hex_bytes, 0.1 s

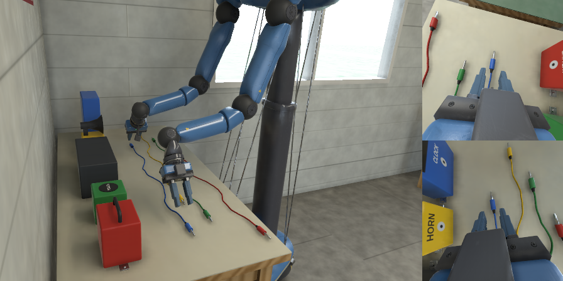R -357 531 1508, -29 75 59, 90 0 44, 32. L -61 531 905, 29 75 -59, -90 0 -44, 32. Base. Camera 1405, 2 33 94, 100 -5 0

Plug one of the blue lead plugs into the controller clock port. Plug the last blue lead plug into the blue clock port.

804808881800800800A957F77FE886800800800A9A800800800
